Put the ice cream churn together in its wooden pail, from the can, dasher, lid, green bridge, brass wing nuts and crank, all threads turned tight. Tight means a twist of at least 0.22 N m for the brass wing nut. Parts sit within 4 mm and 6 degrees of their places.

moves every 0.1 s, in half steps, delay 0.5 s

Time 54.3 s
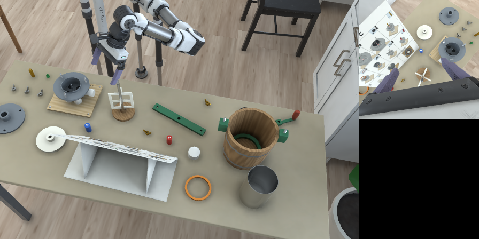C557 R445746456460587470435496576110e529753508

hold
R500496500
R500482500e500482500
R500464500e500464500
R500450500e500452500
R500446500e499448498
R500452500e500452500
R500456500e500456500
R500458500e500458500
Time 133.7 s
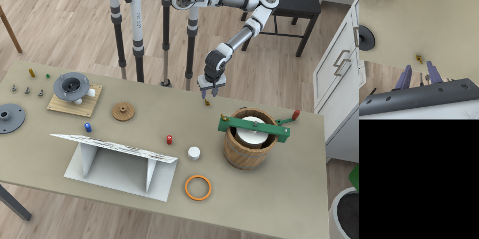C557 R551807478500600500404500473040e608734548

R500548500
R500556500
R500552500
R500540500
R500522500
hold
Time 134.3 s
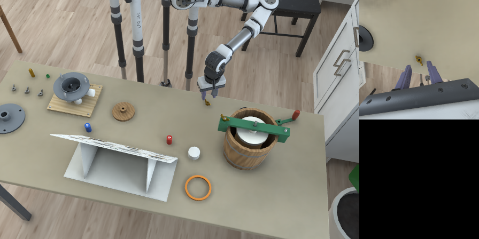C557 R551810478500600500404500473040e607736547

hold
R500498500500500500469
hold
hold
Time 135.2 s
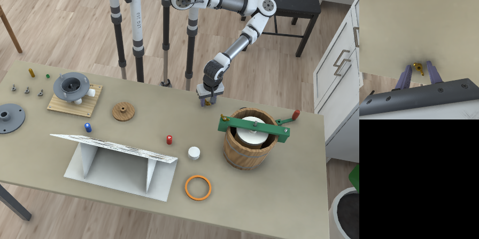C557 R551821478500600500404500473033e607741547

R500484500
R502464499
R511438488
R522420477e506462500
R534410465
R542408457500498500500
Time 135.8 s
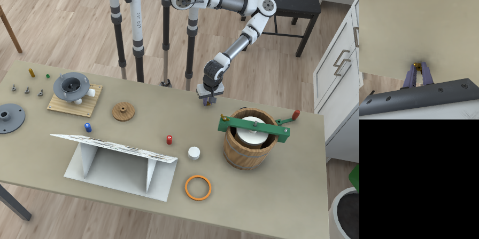C557 R551821478500600500404500473015e607741547

R543406453
R543406453
R545406452
R548410450500498500500
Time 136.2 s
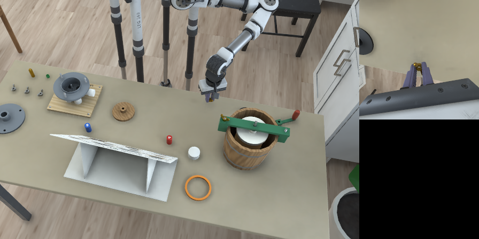C557 R553809476500600500404500473015e608735547

R551416445e498462475
R556424440e496470466
R564436434
R570448427500498498500
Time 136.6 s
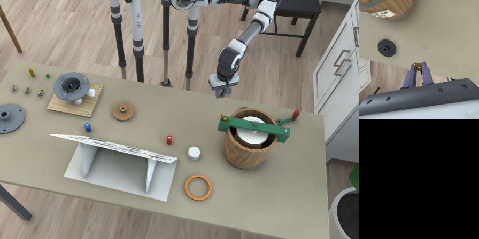C557 R562790466500600500404500472015e609724544

R573462423
R576472420
R578482419498498500500
R579486417
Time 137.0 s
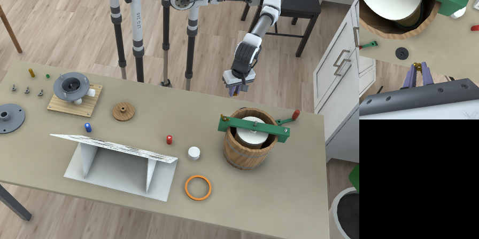C557 R573772455500600500404500471015e608716538

R579488417
R579490417
R575494422499498498500
R567500430
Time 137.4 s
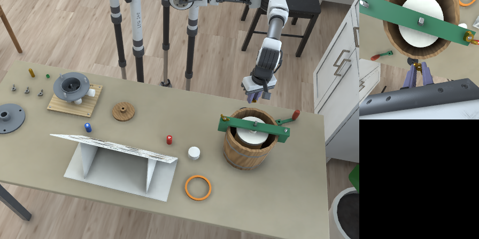C557 R588763439500600501404500470015e606712527

R547514452
R527526474
R513522491
R503508497
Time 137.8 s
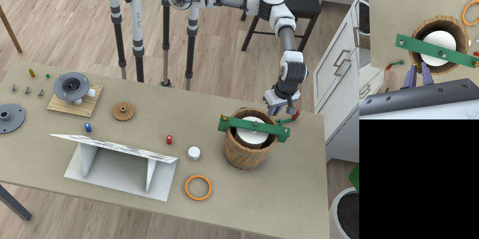C557 R604760422499600501405499470015e601710512

hold
hold
R500506500
R500512502
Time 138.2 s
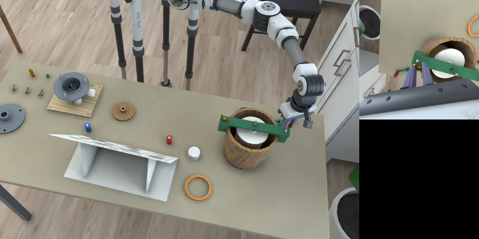C557 R614762411500600500405500469015e595712499

R500514502
R500514500
R500514500
R498512500
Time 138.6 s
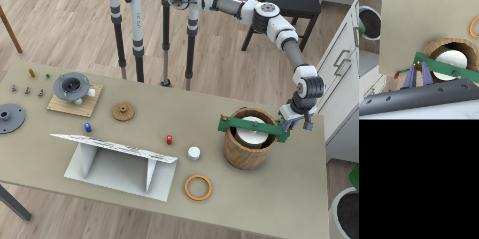C557 R614763411500600500405500469015e595712499

R500508500
hold
hold
R500500500500546500500
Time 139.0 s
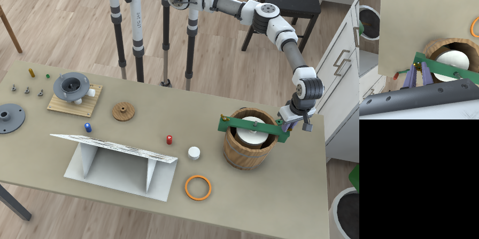C557 R614765411500600500405500469015e595713499

R500500500500592500500
R500500500500614500500
R500500500500616498500
R500500500500616498500
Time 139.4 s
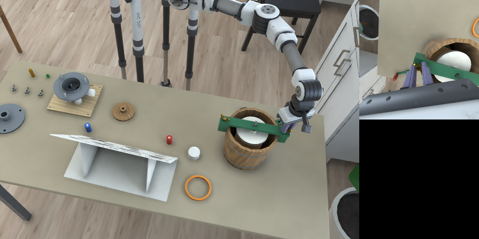C557 R614767411500600500405500469015e596714500

R500500500500616498500
R500500500500616498500
R500500500500616498500
R500500498500616498500
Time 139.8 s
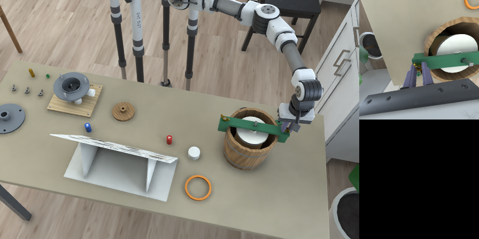C557 R614767411500600500402500520015e596714500

R500500498502616499500
R500500498502616499500
R500500498500610500531
R500500498500572500500
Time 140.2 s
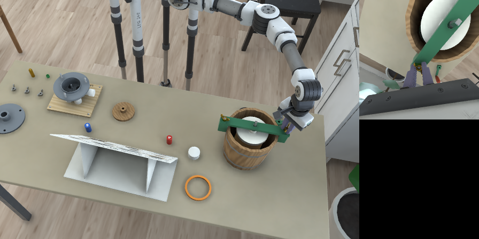C557 R614767411500600500449501586015e596714500

R500500498500528500500
hold
hold
hold
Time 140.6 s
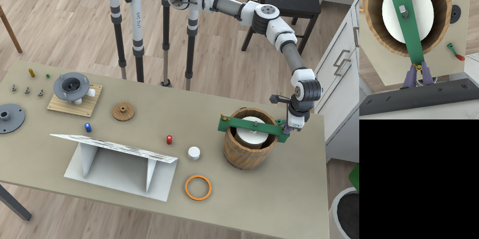C557 R614767411501600500530500595015e596714500

hold
hold
R504494507
R507490514502498500500e505506512
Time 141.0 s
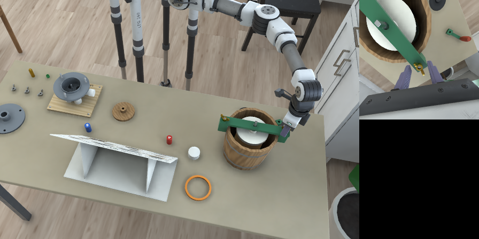C557 R614767411500600500558500581046e596715499

R494492523501488502500e513506524
R480500532500476502500
R479500536500470500500
R489500536500470500500
R502500532500470500500
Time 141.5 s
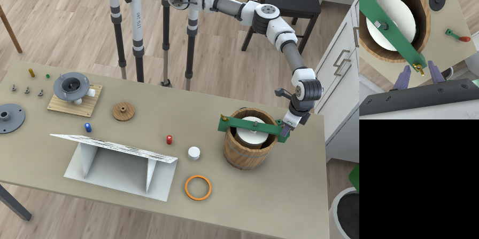C557 R615766412500600500558500581046e596714500

R514500528502470500500
R524500518502470500500
R532500510500470500500
R534500496500470500500
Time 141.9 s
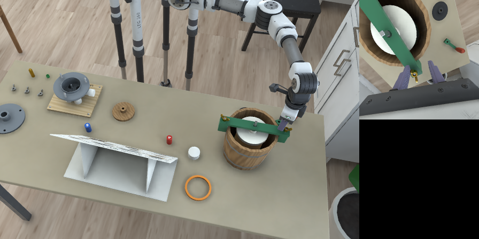C557 R612766418500600500544500590046e599715507

R532500487500470500500
R520502478500470500500
R509502471500470500500
R496500468500470500500
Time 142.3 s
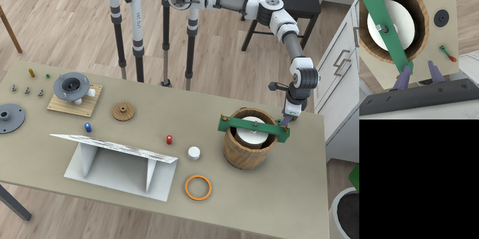C557 R615766423500600500523500597046e602715512

R485500467500468500500
R472500472500470500500
R460500478500470500500
R452500484498470500500
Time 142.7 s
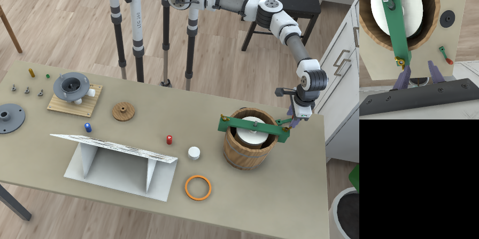C557 R620766420499600500501500600046e600715509

R451500492498470500500
R455500505500470500500
R465500516500470500500
R476500523500470500500
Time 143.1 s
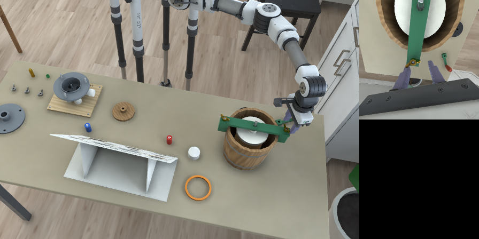C557 R616766414499600501479499598046e597715502

R489500528500470502500
R503500530500470502500
R515500529500470500500
R525500523502470500500
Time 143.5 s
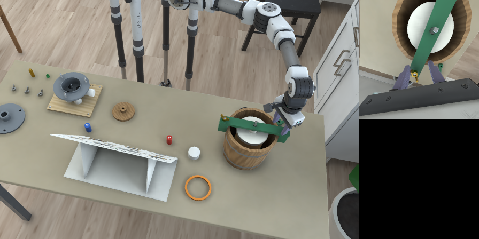C557 R607766413500600500458500591046e597714503

R531500516502470500500
R532500504500470500500
R529502491500470500500
R520502476500470500500
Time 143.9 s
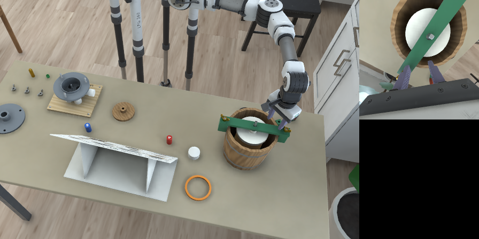C557 R605766419500600500439500580046e600714509

R515502467500470498500
R502500459500470498500
R491500454500470500500
R481500454500470500500
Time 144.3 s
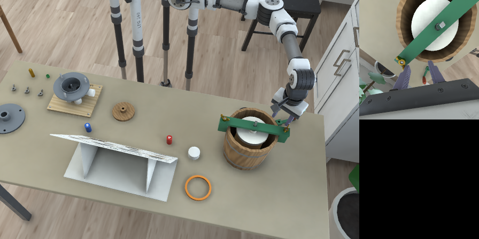C557 R611766421499600500424499565046e601714511

R473500458498470500500
R468500471498470500500
R465500483500470500500
R466500498500470500500
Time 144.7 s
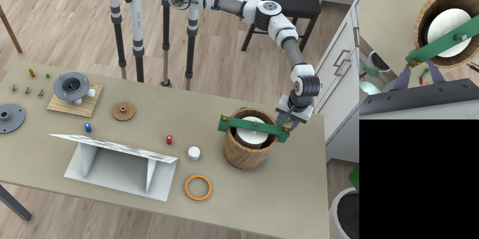C557 R613766414500600501411499546046e598714504

R469500509500472500500
R480500522500470500500
R488500530500470500500
R499500535500470500500
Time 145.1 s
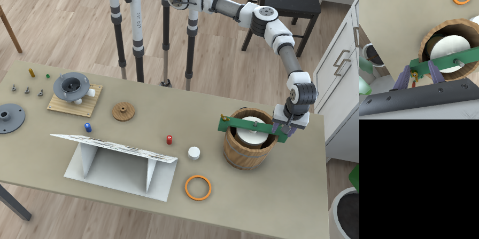C557 R608766407500600500403500525046e594714496

R506500533500470502500
R518500525500470502500
R527500515502470500500
R532500502502470500500
